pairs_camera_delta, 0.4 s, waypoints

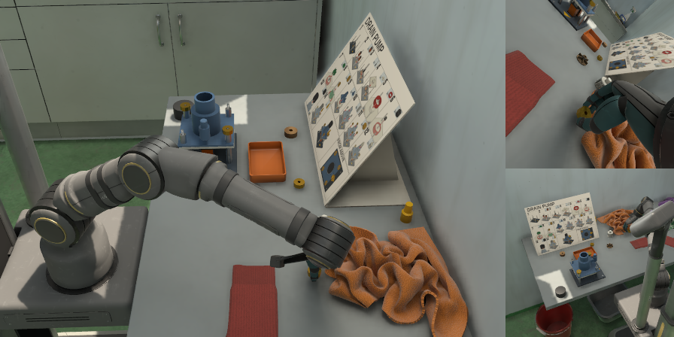R 115 188 993, 1 77 63, 12 -63 77, 19, tips 13 23 104, 18 54 105, 3 53 105. Base. Camera 809, -1 -77 -63

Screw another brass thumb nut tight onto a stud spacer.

position x=-93 y=-117 z=+56 rotation rx=-0.1 ry=-20.4 rz=-16.8 grip=-15 thumb thumb_x=+1 thumb_y=+10 thumb_z=-3 index index_x=-1 index_y=-7 index_z=-2 middle middle_x=+0 middle_y=-4 middle_z=-1 | base forward=+0 left=+0 turn_left=+0.0
